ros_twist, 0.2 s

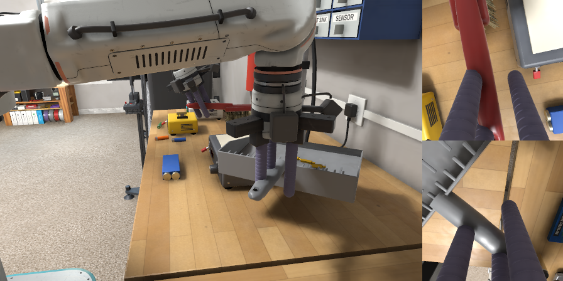R 749 -459 129, 4 5 -100, 80 -61 0, 34. L 704 42 125, 42 0 -91, 0 -100 0, 34. Camera 597 -852 357, 13 93 -34, 99 -14 -1

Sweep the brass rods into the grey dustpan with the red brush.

right_twist: {linear: {x: -0.006, y: 0.041, z: -0.002}, angular: {x: 0.03, y: -0.02, z: -0.72}}
right_gripper: {position: 0.024}
left_twist: {linear: {x: 0.058, y: 0.069, z: -0.032}, angular: {x: 0.00, y: 0.00, z: 0.00}}
left_gripper: {position: 0.024}
